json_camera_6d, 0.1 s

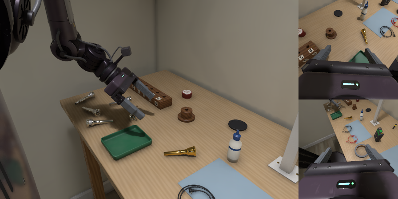R 188 180 130, -21 16 97, 97 -7 22, 110. L -12 15 687, 74 65 16, -24 48 -84, 110. Camera 443, -3 -87 -49
{"right": {"position": [0.188, 0.180, 0.130], "rotation": [-0.102, -0.985, 0.138, 0.973, -0.070, 0.218], "gripper": 0.110}, "left": {"position": [-0.012, 0.015, 0.687], "rotation": [0.626, -0.588, -0.512, -0.239, 0.481, -0.844], "gripper": 0.110}}

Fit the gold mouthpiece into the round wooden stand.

{"right": {"position": [0.188, 0.180, 0.131], "rotation": [-0.103, -0.985, 0.136, 0.973, -0.072, 0.220], "gripper": 0.110}, "left": {"position": [-0.012, 0.023, 0.691], "rotation": [0.625, -0.588, -0.513, -0.239, 0.482, -0.843], "gripper": 0.110}}
